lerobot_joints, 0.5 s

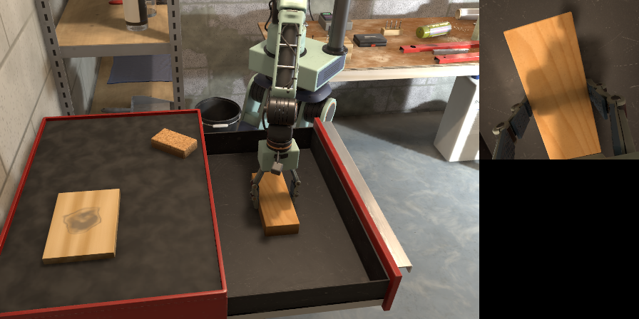R joints -32 52 -2 90 3 36 -17, 509 285 27, 3 2 -100, 71 -70 0, 88. Torso joints 413. Camera 1336 756 882, -65 -46 -60, -60 80 3
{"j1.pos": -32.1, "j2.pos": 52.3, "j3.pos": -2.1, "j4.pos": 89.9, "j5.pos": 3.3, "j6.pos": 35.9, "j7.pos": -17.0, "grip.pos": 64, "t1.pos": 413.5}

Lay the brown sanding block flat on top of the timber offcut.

{"j1.pos": -32.1, "j2.pos": 52.2, "j3.pos": -2.1, "j4.pos": 90.0, "j5.pos": 3.3, "j6.pos": 35.9, "j7.pos": -16.9, "grip.pos": 84, "t1.pos": 413.5}
